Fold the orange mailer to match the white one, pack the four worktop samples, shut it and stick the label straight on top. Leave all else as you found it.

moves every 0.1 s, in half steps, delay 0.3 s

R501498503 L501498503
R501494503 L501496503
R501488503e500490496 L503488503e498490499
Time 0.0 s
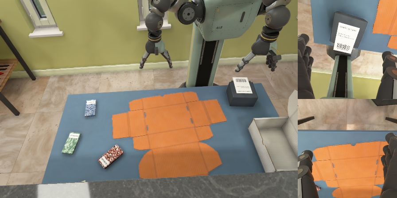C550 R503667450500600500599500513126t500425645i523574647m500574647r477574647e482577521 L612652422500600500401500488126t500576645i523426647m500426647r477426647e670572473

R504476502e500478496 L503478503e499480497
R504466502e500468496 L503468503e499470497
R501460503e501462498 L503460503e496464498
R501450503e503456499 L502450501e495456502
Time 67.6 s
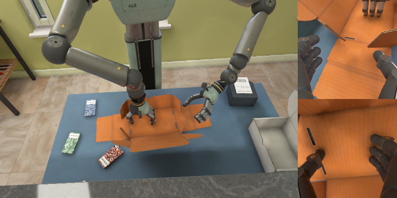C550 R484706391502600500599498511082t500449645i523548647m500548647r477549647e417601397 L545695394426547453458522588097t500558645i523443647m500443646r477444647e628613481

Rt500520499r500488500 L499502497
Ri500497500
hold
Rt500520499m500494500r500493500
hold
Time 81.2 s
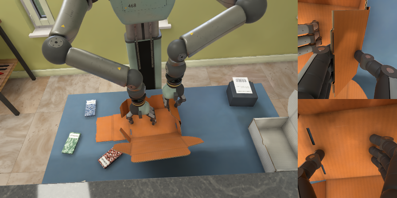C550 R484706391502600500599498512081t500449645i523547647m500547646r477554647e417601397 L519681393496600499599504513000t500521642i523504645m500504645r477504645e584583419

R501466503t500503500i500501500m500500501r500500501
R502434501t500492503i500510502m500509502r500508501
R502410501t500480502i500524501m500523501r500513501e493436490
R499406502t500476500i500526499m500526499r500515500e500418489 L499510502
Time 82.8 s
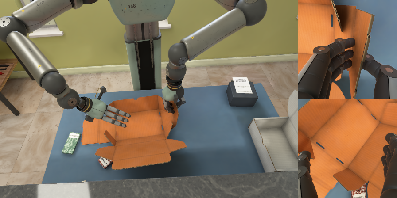C550 R452680379564573525564468430126t500423644i523574647m500574646r477574646e370593421 L519685393495600499599505513000t500521643i523505644m500505645r477505644e585585419

R493564471555526474500e590570450
R503568473528512486500e590566459 L501508503
R504558482508504497500r500498501 L499508502
R503530493 L499508502
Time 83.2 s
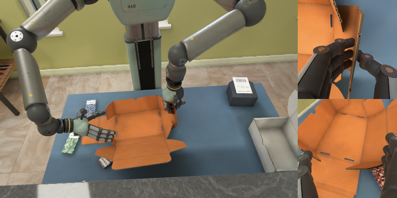C550 R446690372585541533537496407126t500424645i523574647m500574646r477576646e382606413 L519685392495600500599505513000t500520643i523505644m500505645r477505645e585585419

hold
R501500503500500500500
hold
hold
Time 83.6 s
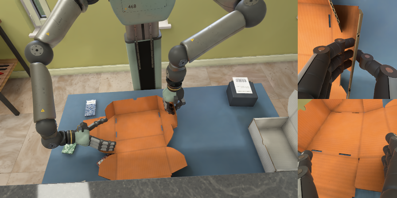C550 R446698369587538533536499407126t500424645i523574647m500574646r477574646e391612410 L519686392495600499599505513000t500520643i523504644m500505645r477505645e585586419

hold
Rt500497499i500503499m500504499r500503499
Rt500488493i500512494m500512494r500512494
Rt500479486i500522487m500521487r500517491
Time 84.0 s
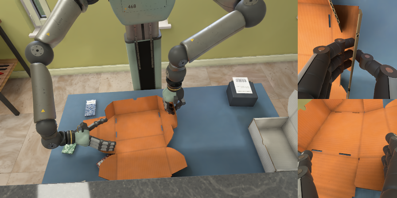C550 R446698369587538533536499407126t500424645i523574647m500574646r477574646e391612410 L519686392495600499599505513000t500520643i523504644m500505645r477505645e585586419

Rt500477483i500524484m500521486r500523486
Rt500480484i500518487m500519487r500516489
Rt500488490i500510492m500511492r500512491
Rt500494494r500509492
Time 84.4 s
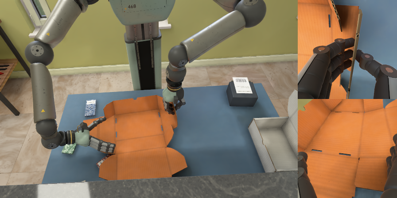C550 R446698369586538533536499407126t500409635i523592637m500591637r477589639e391612410 L519686392495600499599505513000t500520643i523504644m500505645r477505645e585586419

hold
Rr500506494
Rr500504496
R501494503 Lt500484493r500505497
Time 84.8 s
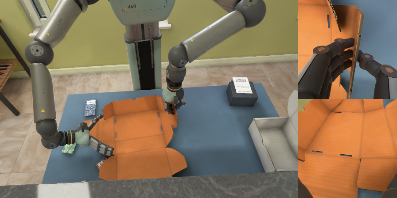C550 R446698369587538533536499407126t500398626i523602629m500602629r477601630e391612410 L519686392495600500599505513000t500520643i523504645m500505645r477505645e585586419

R491478500r500502499
R477458498r500501500
R456450500 L499500502
R446454505r500499501 L503498503t500484493i500506497m500507496r500506497
